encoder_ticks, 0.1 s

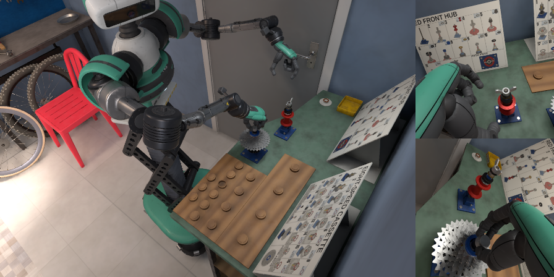R joints 100 35 -120 112 52 -37 59, 442 -3 169, 2 2 -100, 76 65 3, 14, tips 13 33 123, 24 60 125, 5 64 125, -10 41 57, -22 41 52. L joints 37 52 -26 101 73 -67 23, 525 214 271, -8 -42 -90, -98 19 -1, 40, tips 15 -9 117, 15 -85 118, 6 -43 75, -9 -40 66, -21 -39 60. Torso joints 402. Base. Camera 567 -792 995, -26 62 -74, 95 28 -10
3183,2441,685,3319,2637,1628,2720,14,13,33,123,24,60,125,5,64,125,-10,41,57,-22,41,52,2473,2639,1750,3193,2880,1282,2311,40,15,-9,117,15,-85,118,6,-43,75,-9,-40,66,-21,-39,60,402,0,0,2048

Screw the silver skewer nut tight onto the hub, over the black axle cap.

3170,2421,712,3341,2566,1497,2912,0,19,61,112,21,48,121,5,48,118,-10,42,56,-21,42,51,2482,2638,1751,3193,2882,1274,2314,40,16,-9,117,15,-84,118,6,-43,75,-9,-40,65,-21,-39,60,396,0,0,2048
